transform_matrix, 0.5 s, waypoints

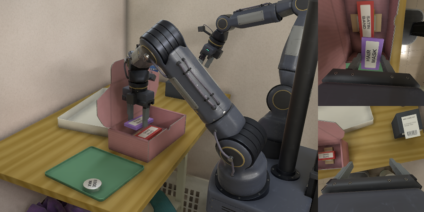R 450 -321 1081, 41 1 -91, 4 -100 0, 110. L 485 95 968, 0 0 -100, -100 6 0, 57. Base. Camera -207 1039 1504, 50 -78 -38, -83 -55 4
right matrix: 0.912 0.035 0.408 0.450 0.033 -0.999 0.012 -0.321 0.409 0.003 -0.913 1.081; gripper: 0.110
left matrix: -0.061 -0.998 -0.003 0.485 -0.998 0.061 -0.001 0.095 0.002 0.003 -1.000 0.968; gripper: 0.057
base: 0.000 0.000 0.000

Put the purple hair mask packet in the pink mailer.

right matrix: 0.912 0.035 0.408 0.450 0.033 -0.999 0.012 -0.321 0.408 0.003 -0.913 1.081
left matrix: 0.039 -0.999 0.002 0.503 -0.999 -0.039 -0.001 0.006 0.001 -0.002 -1.000 0.962; gripper: 0.054
